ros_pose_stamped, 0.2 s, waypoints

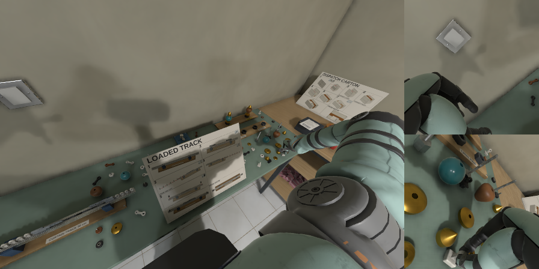R 281 -736 29, -13 -16 -98, 74 -67 2, 0, tips 13 32 104, 15 42 105, 5 36 60. L 433 278 427, 0 0 -100, -99 -12 0, 14, tips 13 -21 104, 13 -58 105, 6 -37 62. Base. Head -30 41. Camera 104 -43 646, 61 -38 -70, -50 -87 4
right_pose: {position: {x: 0.2813, y: -0.7363, z: 0.0292}, orientation: {x: 0.909, y: 0.404, z: -0.091, w: 0.050}}
right_gripper: {position: 0.0000}
right_thumb: {thumb_x: 0.0128, thumb_y: 0.0315, thumb_z: 0.1043}
right_index: {index_x: 0.0152, index_y: 0.0422, index_z: 0.1053}
right_middle: {middle_x: 0.0052, middle_y: 0.0364, middle_z: 0.0599}
left_pose: {position: {x: 0.4332, y: 0.2775, z: 0.4266}, orientation: {x: -0.749, y: 0.663, z: -0.001, w: 0.001}}
left_gripper: {position: 0.0138}
left_thumb: {thumb_x: 0.0128, thumb_y: -0.0208, thumb_z: 0.1041}
left_index: {index_x: 0.0130, index_y: -0.0577, index_z: 0.1050}
left_middle: {middle_x: 0.0057, middle_y: -0.0366, middle_z: 0.0619}
base: {forward: 0.0000, left: 0.0000, turn_left: 0.000}
head: {pan: -0.521, tilt: 0.712}

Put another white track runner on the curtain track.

right_pose: {position: {x: 0.2815, y: -0.7368, z: 0.0456}, orientation: {x: 0.909, y: 0.404, z: -0.091, w: 0.050}}
right_thumb: {thumb_x: 0.0137, thumb_y: 0.0405, thumb_z: 0.1017}
right_index: {index_x: 0.0160, index_y: 0.0345, index_z: 0.1025}
right_middle: {middle_x: 0.0052, middle_y: 0.0364, middle_z: 0.0582}
left_pose: {position: {x: 0.4332, y: 0.2773, z: 0.4267}, orientation: {x: -0.748, y: 0.663, z: -0.001, w: 0.000}}
left_gripper: {position: 0.0135}
left_thumb: {thumb_x: 0.0127, thumb_y: -0.0206, thumb_z: 0.1041}
left_index: {index_x: 0.0129, index_y: -0.0570, index_z: 0.1049}
left_middle: {middle_x: 0.0057, middle_y: -0.0367, middle_z: 0.0621}
base: {forward: 0.0000, left: 0.0001, turn_left: 0.000}
head: {pan: -0.519, tilt: 0.712}
